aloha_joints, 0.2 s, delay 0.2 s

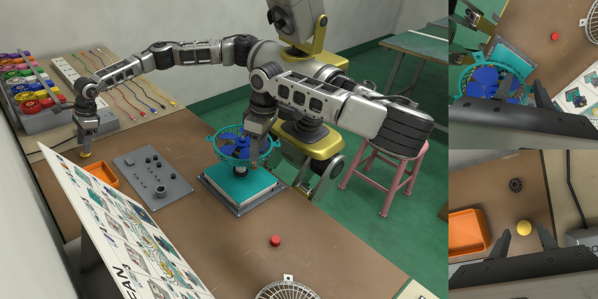R joints 83 43 -91 51 -93 66 7, 624 -394 48, 29 0 -96, 1 -100 0, 54. L joints 116 45 -94 129 -67 89 18, 304 133 209, 0 -1 -100, 91 41 0, 43. Torso joints 341. Base. Camera 780 585 718, -49 -61 -62, -79 61 2
[2.027, 0.784, -1.648, 2.254, -1.164, 1.554, 0.307, 0.39, 1.445, 0.756, -1.581, 0.886, -1.618, 1.149, 0.131, 0.49, 0.341, 0.000, 0.000, 0.000]

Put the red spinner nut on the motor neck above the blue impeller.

[1.891, 1.078, -1.820, 2.283, -1.438, 1.500, 0.416, 0.39, 1.445, 0.756, -1.582, 0.886, -1.619, 1.148, 0.132, 0.49, 0.342, 0.000, 0.000, 0.000]
